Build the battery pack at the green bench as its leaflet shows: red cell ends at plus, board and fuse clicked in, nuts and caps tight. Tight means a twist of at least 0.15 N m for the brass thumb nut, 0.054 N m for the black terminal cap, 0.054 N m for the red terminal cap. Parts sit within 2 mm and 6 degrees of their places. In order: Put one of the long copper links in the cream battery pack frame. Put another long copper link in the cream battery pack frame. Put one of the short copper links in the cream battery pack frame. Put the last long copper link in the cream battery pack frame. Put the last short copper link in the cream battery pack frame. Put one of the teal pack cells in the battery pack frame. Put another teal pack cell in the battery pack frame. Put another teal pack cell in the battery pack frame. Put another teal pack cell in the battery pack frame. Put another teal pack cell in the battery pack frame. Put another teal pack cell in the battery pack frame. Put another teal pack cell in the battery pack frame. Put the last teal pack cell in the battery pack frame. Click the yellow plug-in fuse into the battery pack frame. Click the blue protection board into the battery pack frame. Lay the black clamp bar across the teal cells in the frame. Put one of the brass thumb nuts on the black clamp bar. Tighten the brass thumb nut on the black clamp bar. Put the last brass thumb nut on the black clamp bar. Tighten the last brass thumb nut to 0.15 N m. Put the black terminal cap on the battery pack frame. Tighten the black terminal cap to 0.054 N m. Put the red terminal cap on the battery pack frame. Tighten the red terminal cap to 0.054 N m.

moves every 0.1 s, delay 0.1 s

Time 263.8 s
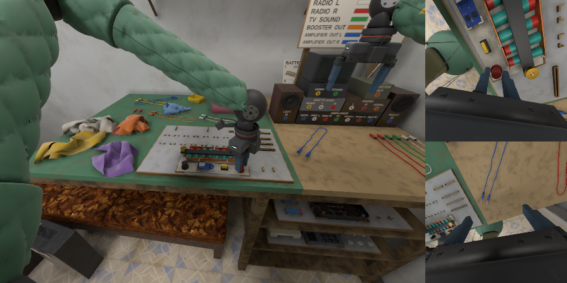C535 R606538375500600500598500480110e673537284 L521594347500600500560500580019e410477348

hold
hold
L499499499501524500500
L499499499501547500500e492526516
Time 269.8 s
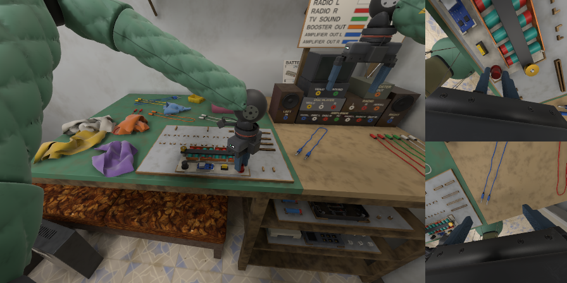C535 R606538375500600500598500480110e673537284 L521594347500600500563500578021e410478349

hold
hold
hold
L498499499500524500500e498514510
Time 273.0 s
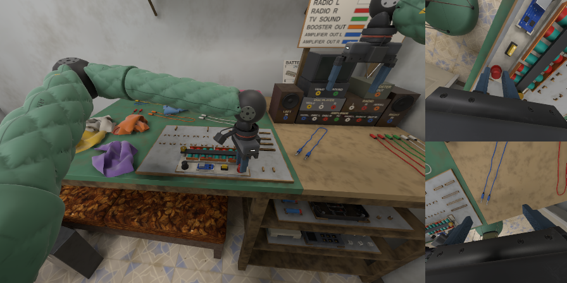C535 R606538375500600500598500480110e673537284 L521594346500600500484500599034e398526368

hold
hold
L500498499500496500500
L500498499500478500500e503496500
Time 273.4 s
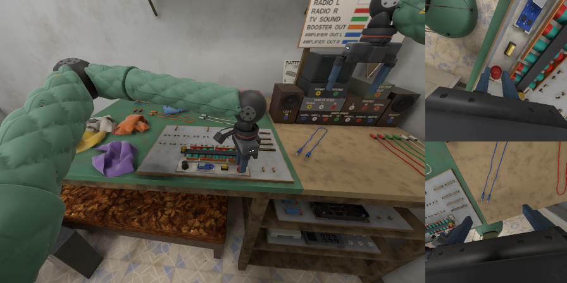C535 R606538375500600500598500480110e673537284 L521594346500600500484500599026e398527368

L499499499500457500500
L499499499500446500500e502492499
L499499499500444500500
L499498500500444500500e502490498
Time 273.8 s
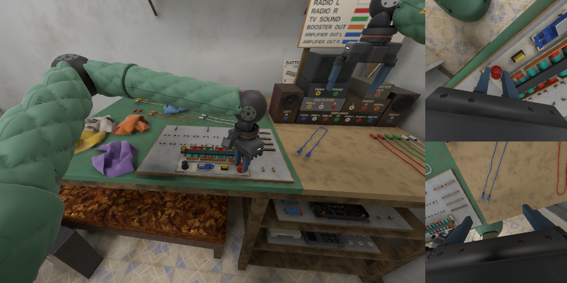C535 R606538375500600500598500480110e673537284 L521594346500600500438500578026e398523367

L499499500500444500500
L499498499501444500500e503489498
L499498499501445500500
L499498499500445499500e502491498
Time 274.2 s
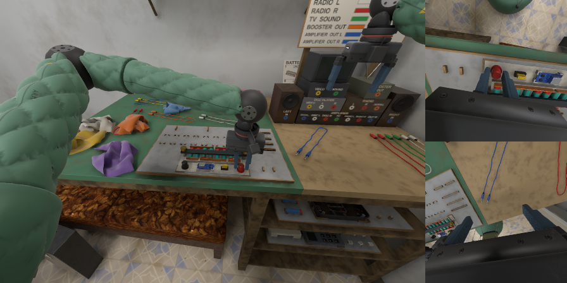C535 R606538375500600500598500480110e673537284 L521594346500600500400500508026e399518366

L499499499500445499500
L499499500500444500500e505487497
L499499500500444500500
L500498499500445500500e504488497
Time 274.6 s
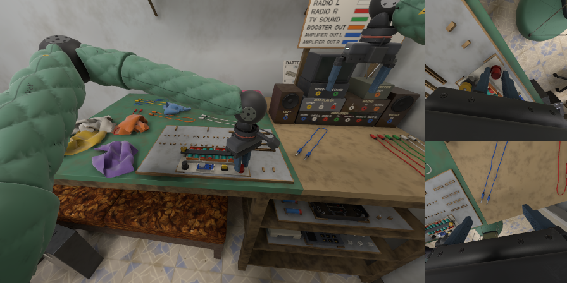C535 R606538375500600500598500480110e674537284 L521594346500600500433500426026e400510363

L499498499500444500500
L499498499500443500500e505487497
L499499499500444500500
L499499499500442499500e507485495
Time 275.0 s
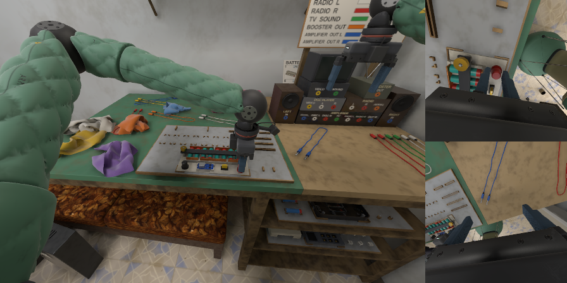C535 R606538375500600500598500480110e673537284 L521594346500600500498500400026e401506362

L499499500500441500500
L499498500500442500500e507485495
L499498499500443500500
L499498499500442499500e508482493
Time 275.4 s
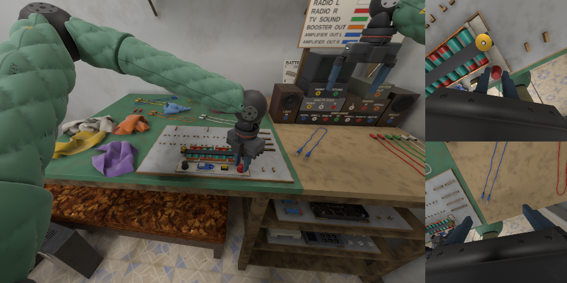C535 R606538375500600500598500480110e673537284 L521594347500600500581500441026e403496358

L499498499500441499500
L498499499500450500474
L498499499500473500500
L499498500
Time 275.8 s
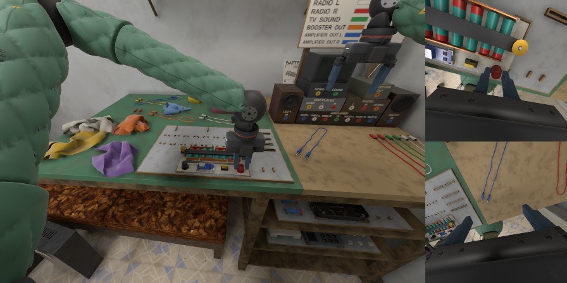C535 R606538375500600500598500480110e673537284 L521594346500600500600500508026e405490355

hold
hold
hold
L499499499500523500500e500510506
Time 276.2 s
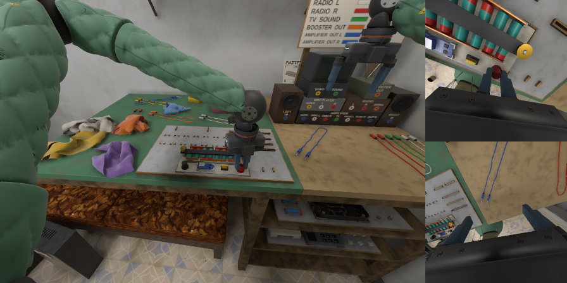C535 R605538375500600500598500480110e673537284 L521594347500600500599500515019e405489355

L499499499500546500500
L499499499500556500500e495525512
L499499499500557500500
L499499499500557500500e497523511
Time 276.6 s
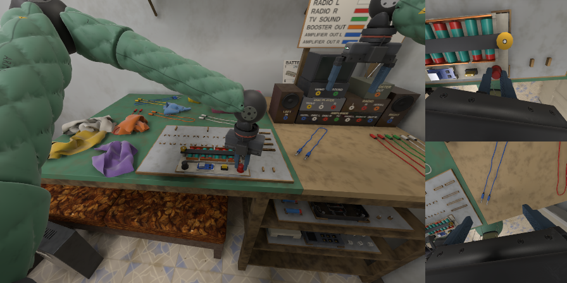C535 R605538375500600500598500480110e673537284 L521594346500600500583500444019e403497358

L499499499500556500500
L499499499500557500500e498522509
L499499499500556500500
L499499499500556500500e499520508
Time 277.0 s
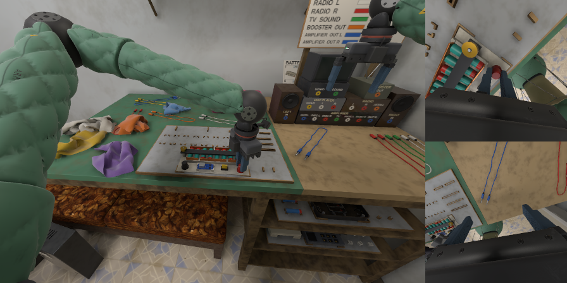C535 R606538375500600500598500480110e673536284 L521594346500600500525500403019e401502361

L499499499500556500500
L499499499500557500500e500519507
L499499499500556500500
L499499499500557500500e500518506
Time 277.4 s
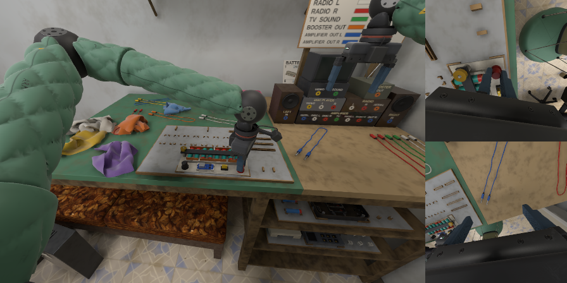C535 R606538375500600500598500480110e673537284 L521594346500600500437500422019e399511364

L499499499500557500500
L499499499500557500500e500518506
L499499499500556500500
L499499499500551500500e500515505
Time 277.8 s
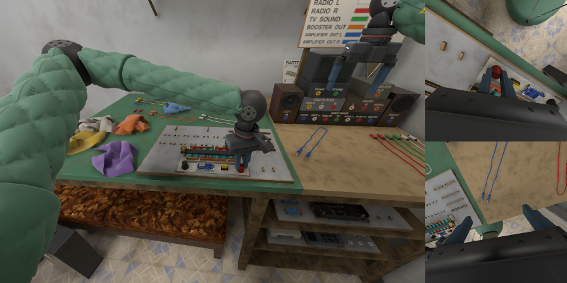C535 R606538375500600500598500480110e673537284 L521594346500600500400500494019e399518366

L499499499500529500500
L499499499500510500500
hold
hold
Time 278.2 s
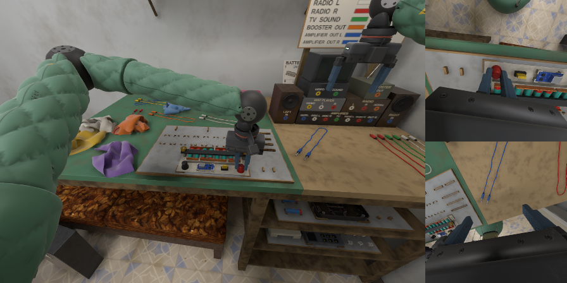C535 R606538375500600500598500480110e673537284 L521595346500600500402500520019e398519366

L499499499500500500514
L499499499500500500508
hold
hold
hold
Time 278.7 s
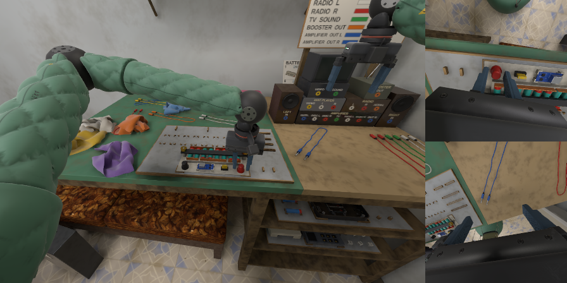C535 R606538375500600500598500480110e673537284 L521595346500600500402500520027e399519366

hold
L499497499
L499493499
L499488500
L499482500
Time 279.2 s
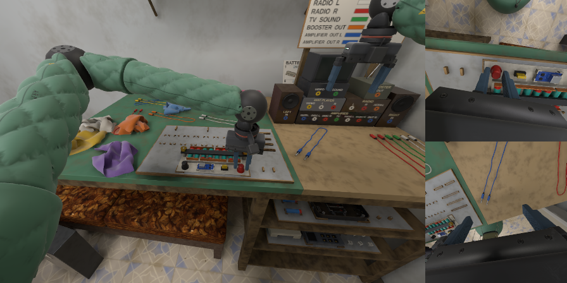C535 R606538375500600500598500480110e673537284 L521593346500600500402500520027e398518366

L499474499
L499462499e498484494
L499454499e498479492
L499451498e498480492
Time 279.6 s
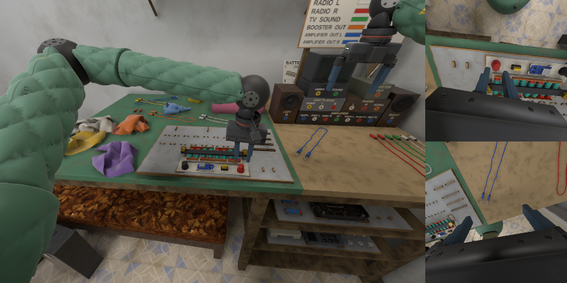C535 R606538375500600500598500480110e674537284 L521580346500600500402500520027e397510362

L499456499e499484494
L499464499e500489496
L499475499e501493498
L499488499
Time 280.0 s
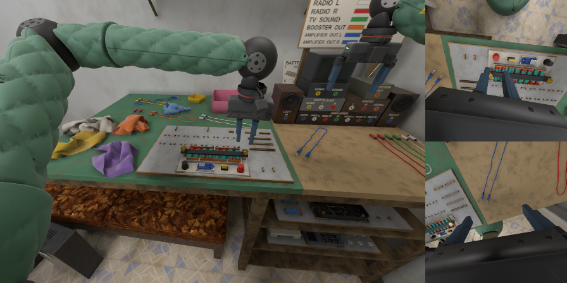C535 R606538375500600500598500480110e673537284 L521564346500600500402500520027e396504360

L499496499
L499498499
hold
hold
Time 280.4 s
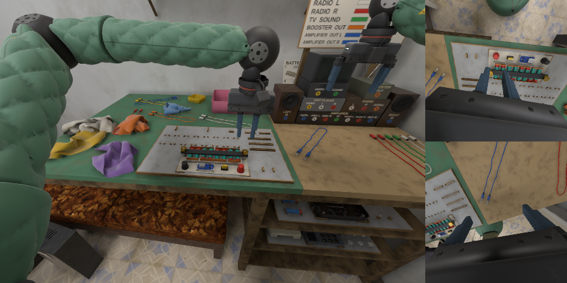C535 R606538375500600500598500480110e673537284 L521562346500600500402500520027e396503359

hold
hold
hold
hold
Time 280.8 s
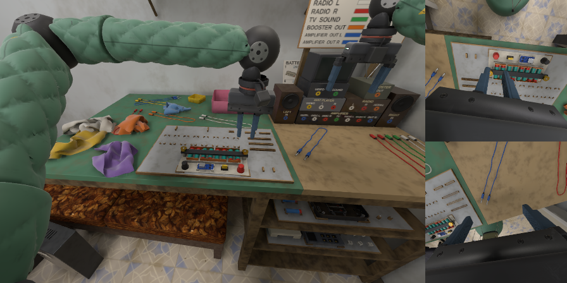C535 R606538375500600500598500480110e674537284 L521562346500600500402500520027e396503359

hold
hold
hold
hold
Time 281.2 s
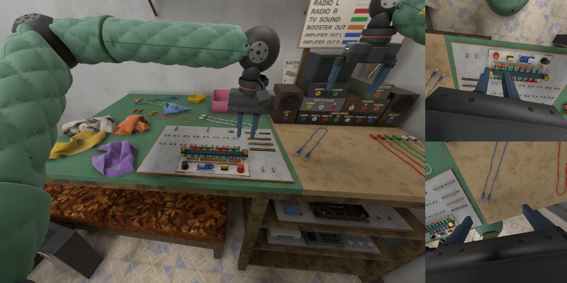C535 R606538375500600500598500480110e674537284 L521562346500600500402500520027e396503359

done
